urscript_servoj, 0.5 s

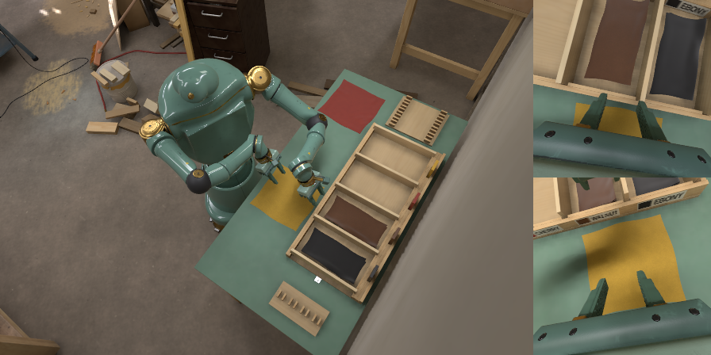R joints 106 -5 -105 107 87 -88 121, 405 124 925, 44 20 -87, 41 -91 0, 49. L joints 66 30 -52 99 86 -132 119, 585 208 925, 38 17 -91, 41 -91 0, 50. Torso joints 285. Base. Camera 1098 -191 2396, -43 16 -89, 51 85 -9
servoj([1.8475, -0.0920, -1.8364, 1.8678, 1.5159, -1.5294, 2.1177]) # right
rq_move(141) # right
servoj([1.1482, 0.5234, -0.9066, 1.7250, 1.5005, -2.3021, 2.0718]) # left
rq_move(140) # left
set_torso([0.285])
set_base([0.000, 0.000, 0.0000])

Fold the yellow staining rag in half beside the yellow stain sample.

set_base([-0.027, -0.024, 0.0015])
